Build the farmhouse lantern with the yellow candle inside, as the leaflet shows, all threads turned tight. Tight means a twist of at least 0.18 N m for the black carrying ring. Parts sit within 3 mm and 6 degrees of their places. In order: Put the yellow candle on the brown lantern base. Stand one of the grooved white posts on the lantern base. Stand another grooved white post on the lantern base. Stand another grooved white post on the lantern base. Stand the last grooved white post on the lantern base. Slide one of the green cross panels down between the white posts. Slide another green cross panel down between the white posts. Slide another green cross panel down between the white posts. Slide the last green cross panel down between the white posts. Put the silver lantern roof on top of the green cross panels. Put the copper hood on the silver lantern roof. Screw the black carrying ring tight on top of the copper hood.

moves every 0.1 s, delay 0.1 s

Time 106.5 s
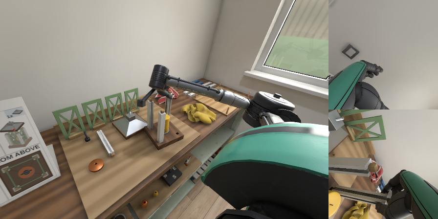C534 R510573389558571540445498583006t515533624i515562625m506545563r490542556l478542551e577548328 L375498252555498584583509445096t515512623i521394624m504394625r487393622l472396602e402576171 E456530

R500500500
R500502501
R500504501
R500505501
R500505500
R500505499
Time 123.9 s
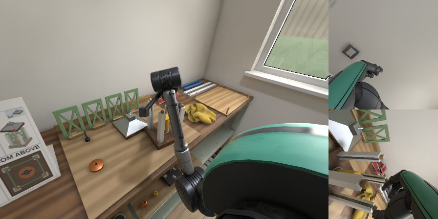C534 R515567366559571539443502582037t515512626i516584628m505544591r490540566l479539560e530601299 L375498252555498584583509445096t515512623i521394624m504394625r487393622l472396602e402576171 E456530

Rt500486497i506512497m502543513
Rm502524501
hold
R500499500t500501500i500496501m500497500
R491494499501499501500t500507501i500489501m500488500
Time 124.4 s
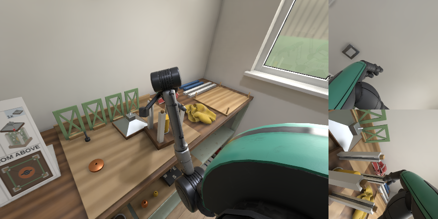C534 R515567366559571539443502582096t515488623i524605624m506605625r490540566l479539560e530601299 L375498252555498584583509445096t515512623i521394624m504394625r487393622l472396602e402576171 E456530

R480488498501498502500t500512501i500485501m500488500
R463487496502494506500t500515501i500488500m500488500
R448490495503491509500t500513500i500489500m500488500
R440494494503489511500t500512500i500488500m500488500
R438497495502489510500t500513500i500488500m500488500
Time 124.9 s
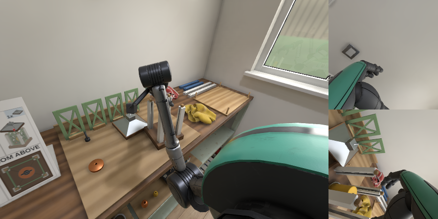C534 R501562365550574545437496578070t515504624i524588625m506588625r490540566l479539560e523599301 L375498252555498584583509445096t515512623i521394624m504394625r487393622l472396602e402576171 E456530

R438499496501490510500t500512500i500488500m500488500e481494498
R438500496500492509500t500511500i500488500m500488500e493490512
R438500497498493508500t500510500i500489500m500489500e501484525
R438501498497493507500t500509500i500494500m500495500e501478531
R438502499495494506500t500500499e496473531
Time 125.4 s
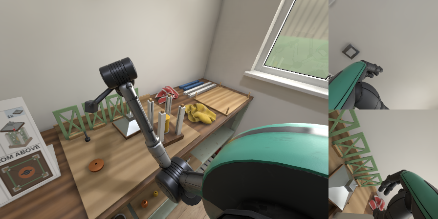C534 R468562362531580552427485567034t515520624i524569626m506570625r490540566l479539560e515594304 L375498252555498584583509446096t515512623i521394624m504394625r487393622l472396602e402576171 E456530

R438503500494496506500t501509498i499494499m500494498r500500499l500500499e488471525
R437503501492498505500t500502500i500499500m500499500r500499500l500501500e482466521
R437504501491499504500t500508499i500496499m500497499r500500499l500500499e478461520
R437504502489500504500t499497501i500502500m500502501r500500501l500500501e475455517
R437505503487501503500t500499500i500502500e471450512
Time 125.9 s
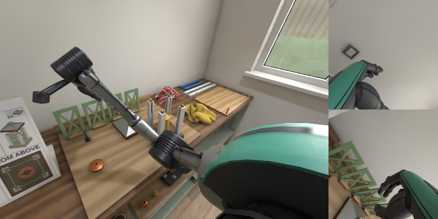C534 R435564362522587543425487564022t515528624i523564625m506565625r490540566l479539559e508577316 L375498252555498584583509446096t515512623i521394624m504394625r487393622l472396602e402576171 E456530

R442505504487503503500t500498501e468449503
R450506505487505502500
R456507504487505502500
R465511502490504501500
R476512502495502501500e482473487
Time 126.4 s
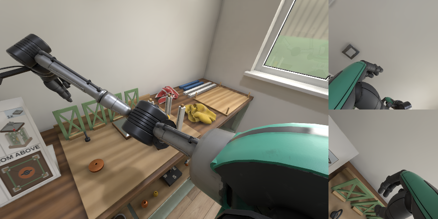C534 R407567363522595521429500571024t515527624i523566625m506566625r490540566l478539560e490553315 L375498252555498584583509446096t515512623i521394624m504394625r487393622l472396602e402576171 E456530

R489508502498501501500e494486496
R497503502
R500501501
hold
R501501500
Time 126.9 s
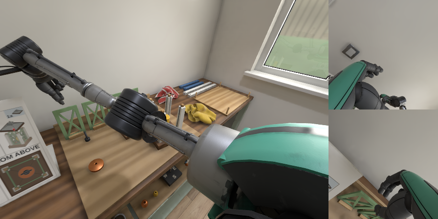C534 R401571363522596516431504572024t515527624i523566625m506566625r490540566l478539560e485545311 L375498252555498584583509445096t515512623i521394624m504394625r487393622l472396602e402576171 E456530

R501509501
R502518502e506508505
R502524502e506510505
R501523501
R501518500
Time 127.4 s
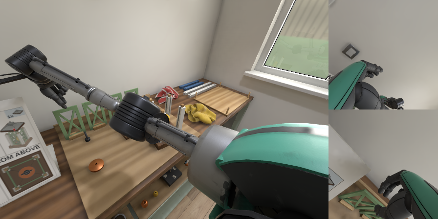C534 R401577364521596516431503572024t515527624i523566625m506566625r490540566l478539560e487548313 L375498252555498584583509445096t515512623i521394624m504394625r487393622l472396602e402576171 E456530

R501512500
R500505500
hold
hold
hold
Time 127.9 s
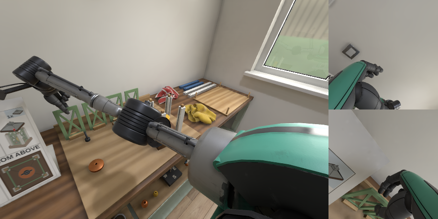C534 R402582364521596516431503572024t515527624i523566625m506566625r490540566l478539560e488551313 L375498252555498584583509445096t515512623i521394624m504394625r487393622l472396602e402576171 E456530

Rt500507500i498497500m498496500
Rt501511499i498493498m498493497
Rt501511498i499493498m499493497
Rt502512498i499493498m500493497
Rt502512497i500493497m500493496
Rt502510497i499493497m500493496
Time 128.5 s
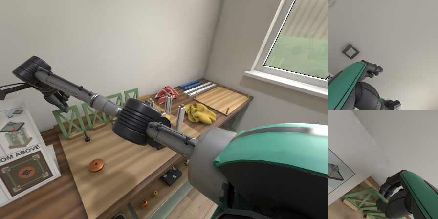C534 R402582364521596516431503572003t517540623i522558623m504558622r490540566l478539560e488551313 L375498252555498584583509445096t515512623i521394624m504394625r487393622l472396602e402576171 E456530

Rt501513496i500493497m500493496
Rt501515494i499493497
hold
Rm500493496
Rt501513495
hold
R500497500
R501486500499500501500
R502471500496500502500
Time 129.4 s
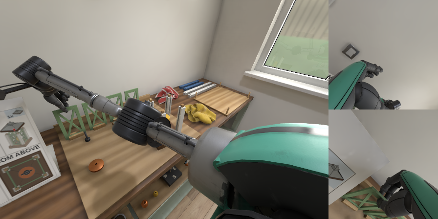C534 R402582364521596516431504572001t516541623i521557622m503557621r490540566l478539560e488551313 L375498252555498584583509445096t515512623i521394624m504394625r487393622l472396602e402576171 E456530

R507458501487501505500
R513451500478501507500
R522448499473501509500
R529448496473501509500
R537449495478502506500
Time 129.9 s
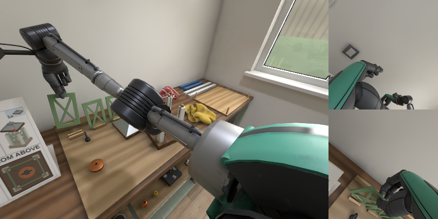C534 R406562363512599490431516570000t517541623i521557622m503555620r490540566l478539560e489539316 L375498252555498584583509445096t515512623i521394624m504394625r487393622l472396602e402576171 E456530

R542450494483503503500e522488519
R546452493491504500500e529490523
R549456492498505497500e531495521
R552459491507506494500e529496519
R554461491513507492500e540485521
